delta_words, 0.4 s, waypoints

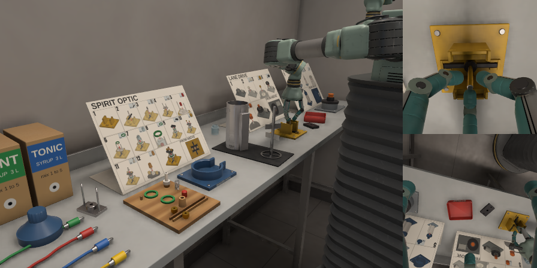R 793 86 1477, 0 100 0, -82 0 -57, 142, tips 0 -82 147, 71 41 147, -71 41 147. L 421 378 1370, -1 100 0, 98 1 -20, 20, tips 0 18 146, 16 -9 146, -16 -9 147. Base. Camera 458, 0 32 95, 100 1 0

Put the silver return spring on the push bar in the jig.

R right 0 tipaway 0 L left 14 up 80 near 16 tipleft 1 open 1t500500500i500500500m500500500 B500501500
